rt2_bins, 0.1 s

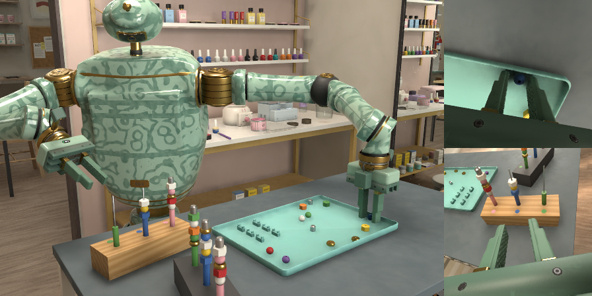R 554 25 141, 39 77 -50, 89 -45 1, 30. L 404 629 17, -1 0 -100, 76 64 -1, 26. Base. Camera 1378 374 410, -97 -9 -23, -9 100 -1

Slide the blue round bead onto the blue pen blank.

0 128 128 128 128 128 128 186 128 128 128 128 128 128 255 128 128 128
